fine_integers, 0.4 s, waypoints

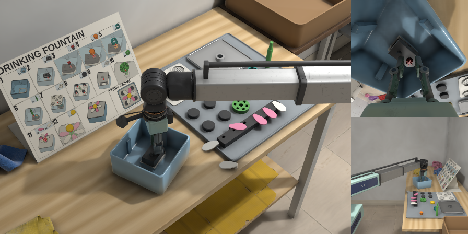R 778 -591 54, 0 0 -100, -41 -91 0, 26. Base. Camera 1320 125 1109, -45 -52 -72, -76 65 0
77767,-59141,5379,-30712,6531,5,2587,0,0,0

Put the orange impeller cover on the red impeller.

77373,-59134,9288,-30719,6518,-1,2592,5,-2,0
